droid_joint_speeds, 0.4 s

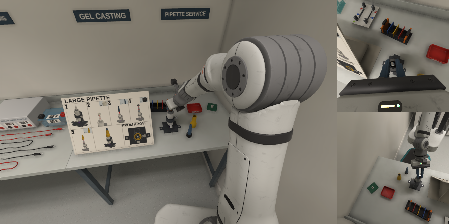R joints -17 17 116 44 19 118, 588 209 167, 45 37 -82, 64 -77 0, 16. Torso joints 432. Camera 7 159 670, 73 8 -67, 11 -99 0

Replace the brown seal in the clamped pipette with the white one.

[0.01, -0.13, -0.12, -0.41, 0.20, 0.45, 0.88, 0.000]
